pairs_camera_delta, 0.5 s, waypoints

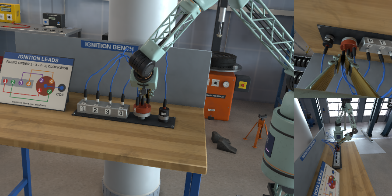R 1 -21 1616, 7 37 93, -99 -12 12, 17. Base. Camera 692, 7 -94 -34

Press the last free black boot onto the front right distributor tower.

position x=-3 y=+18 z=+5 rotation rx=+0.0 ry=+0.0 rz=+0.3 grip=-17 | base forward=+0 left=+0 turn_left=+0.0
